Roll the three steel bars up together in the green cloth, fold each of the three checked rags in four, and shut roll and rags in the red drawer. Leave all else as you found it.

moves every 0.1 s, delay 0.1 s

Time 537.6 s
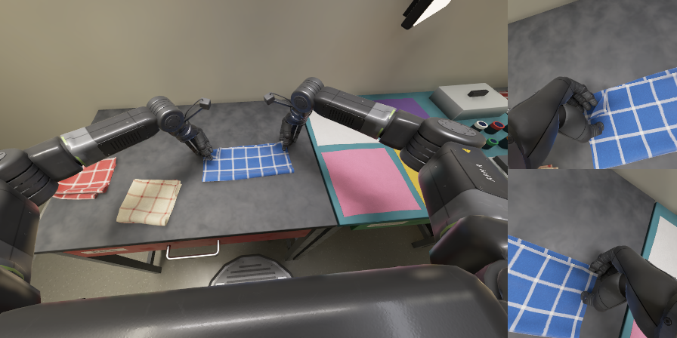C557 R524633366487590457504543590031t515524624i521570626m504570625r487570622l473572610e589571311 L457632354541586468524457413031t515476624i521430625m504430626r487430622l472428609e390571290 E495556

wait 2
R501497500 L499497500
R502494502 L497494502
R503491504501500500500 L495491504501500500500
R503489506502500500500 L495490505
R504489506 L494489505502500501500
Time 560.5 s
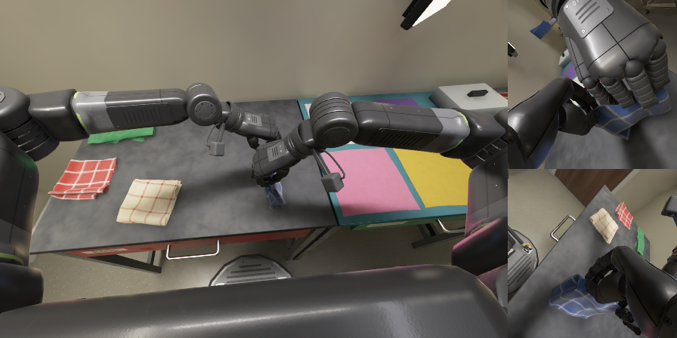C557 R506604310508599511401509491000t516543622i521557625m504556625r488552622l472553609e605559303 L505604335522597509403522491000t516457622i521441625m504442625r488447622l472444609e401550303 E495556

R475510496501500493500 L475510497500500493500
R476510497501500493500 L476510497500500493500
R477512497501500493500 L477512497501500493500
R478513497501500494500 L478514497501500494500
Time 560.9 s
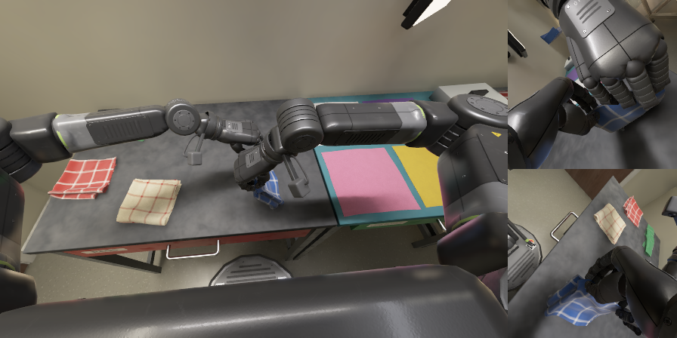C557 R498608309517598512402518491000t516543622i521557625m504556625r488552622l472553609e592559312 L496608334531595510406532491000t516457622i521441625m504442625r488447622l472444609e392557295 E495556

R479515497501500494500 L479516497501500494500
R480515497501500494500 L480516497500500494500
R480516497501500494500 L480516497500500494500
R480517497501500494500 L480516498500500494500
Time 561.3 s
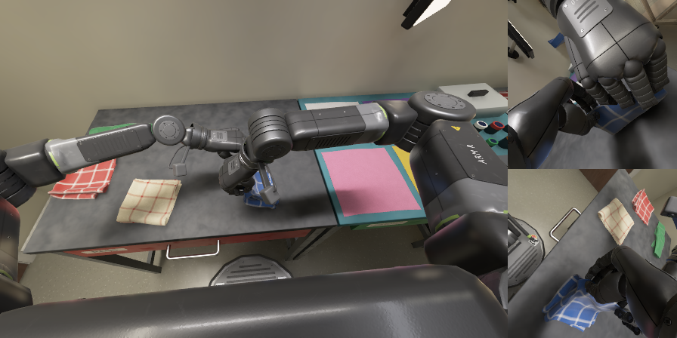C557 R490614309525596513404526491000t516543622i521557625m504556625r488552622l472553609e579561317 L489614333538592511408539491000t516457622i521441625m504442625r488447622l472444609e385566287 E495556

R481517497501500494500 L481517498501500494500
R481517497501500494500 L482518498501500494500
R482517497501500495500 L482518497501500494500
R482517497501500495500 L482518497501500494500e495517481
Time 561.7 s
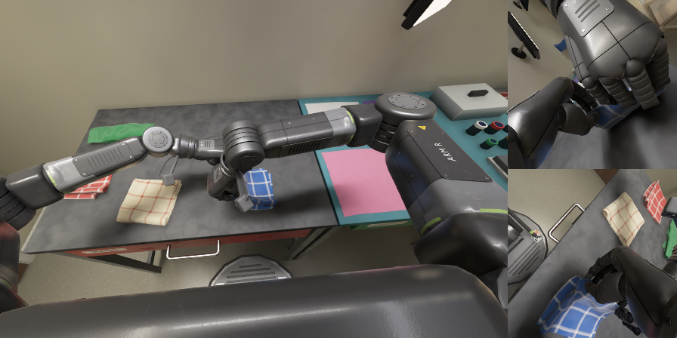C557 R483621308533593514406534491000t516543622i521557625m504556625r488552622l472553609e567563320 L482621333545588511412546492000t516457622i521441625m504442625r488447622l472444609e382575279 E495556

R483518498500500495500 L482518497500500495500
R483517498500500495500 L483517498500500495500
R484517498501500496500 L484517498500500496500
R486514498501500497500 L486515498501500496500
